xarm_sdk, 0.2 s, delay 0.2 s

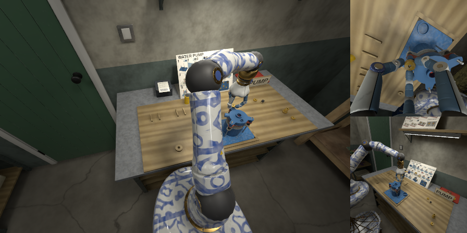R 446 -307 169, 1 -1 -100, -100 6 -1, 24, tips 0 -19 147, 21 11 147, -15 11 146. Base. Camera 15 131 704, 62 -17 -77, -26 -97 0
arm.set_servo_cartesian([446.1, -306.6, 169.0, -179.4, -0.3, -93.4])
arm.set_gripper_position(146)
arm.move_thumb(0.0, -18.8, 146.8)
arm.move_index(20.7, 11.2, 147.0)
arm.move_middle(-14.8, 10.8, 146.0)
base.move(0.0, 0.0, 0.0)

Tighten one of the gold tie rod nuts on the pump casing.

arm.set_servo_cartesian([443.4, -307.8, 169.2, -179.7, -0.7, -41.9])
arm.set_gripper_position(182)
arm.move_thumb(0.0, -22.4, 146.8)
arm.move_index(20.8, 11.6, 147.1)
arm.move_middle(-19.2, 12.1, 146.5)
base.move(-0.2, 0.1, 0.0)
